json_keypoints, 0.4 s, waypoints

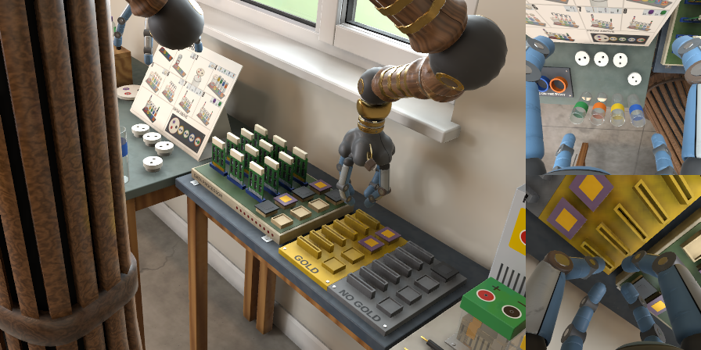R 602 -286 54, 0 0 -100, 32 95 0, 40, tips 0 -29 179, 30 0 179, 0 30 179, -29 -1 178. L 597 346 297, 3 2 -100, 49 -87 0, 195, tips 0 110 179, 110 0 179, 0 -110 179, -110 0 179. Base. Camera -545 -709 791, 74 45 -50, 55 -84 5
{"right": {"points": [601.6, -285.7, 173.9, 592.1, -314.1, 54.0, 610.9, -257.5, 53.9], "thumb": [0.0, -29.5, 178.9], "index": [29.7, -0.1, 178.8], "middle": [0.0, 29.8, 179.0], "ring": [-29.4, -0.5, 178.5]}, "left": {"points": [593.7, 344.0, 416.9, 649.8, 252.1, 297.0, 544.9, 440.2, 297.1], "thumb": [0.0, 109.8, 178.8], "index": [109.8, 0.0, 178.8], "middle": [0.0, -109.8, 178.8], "ring": [-109.8, 0.1, 178.8]}, "base": [0.0, 0.0, 0.000]}

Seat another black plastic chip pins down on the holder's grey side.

{"right": {"points": [623.2, -219.4, 167.9, 614.2, -247.7, 47.9, 633.1, -190.7, 48.0], "thumb": [0.0, -29.2, 178.9], "index": [29.5, 0.3, 178.8], "middle": [0.0, 29.8, 178.4], "ring": [-29.5, -0.5, 178.4]}, "left": {"points": [593.6, 344.2, 416.8, 649.7, 252.1, 297.0, 544.8, 440.3, 296.8]}}
